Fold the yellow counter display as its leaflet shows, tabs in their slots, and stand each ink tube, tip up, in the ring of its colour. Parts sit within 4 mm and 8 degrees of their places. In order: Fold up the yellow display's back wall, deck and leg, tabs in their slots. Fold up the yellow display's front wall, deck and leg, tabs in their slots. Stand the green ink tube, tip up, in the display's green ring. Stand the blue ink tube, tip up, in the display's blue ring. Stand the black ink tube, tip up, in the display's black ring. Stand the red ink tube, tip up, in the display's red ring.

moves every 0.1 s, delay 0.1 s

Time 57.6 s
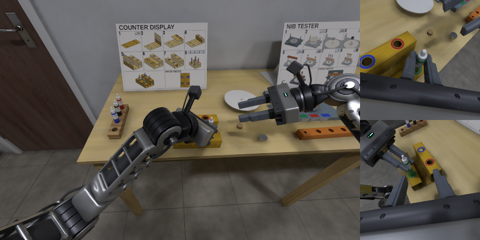C545 R542572331415549521524500597051e611571255 L524586328561557555567500426016e439595266 E500545

L500519500
L500513500
hold
L500502499
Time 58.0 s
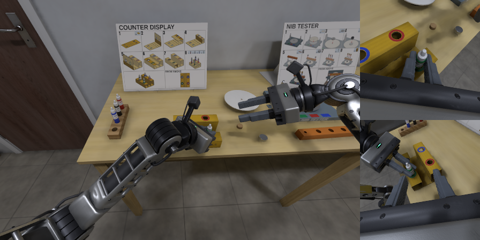C545 R542572331415549521524500597051e611571255 L524592328561557555567500426016e438596263 E500545

hold
hold
L500500500500500501515
hold
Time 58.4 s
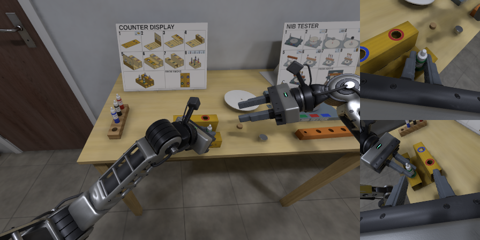C545 R542572331415549521524500597051e611571255 L524592328561557555567500426021e438596263 E500545

hold
hold
L499498500
L496488496
L491476493
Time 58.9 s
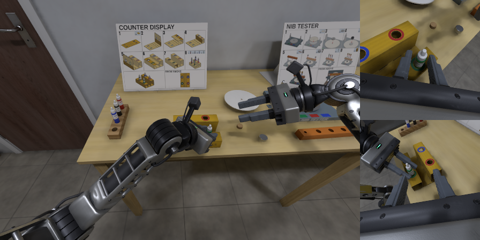C545 R542572331415549521525500597051e611571255 L523592328561557555567500426031e438596263 E500545

L486468494500499500500
L481467498500497500500
L469479503500495500500e489498502
L456492508500493500504
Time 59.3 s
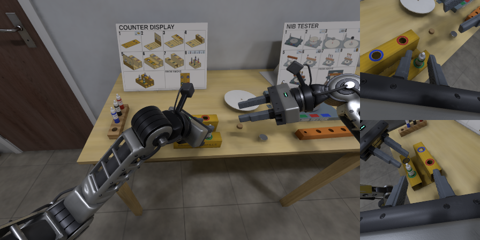C545 R542572331415549521524500597051e611571255 L517579326560557556568500427031e436594267 E500545

L449499510499491500500
L448500510500491500500
L448501510500491500500
L448502510500491500500
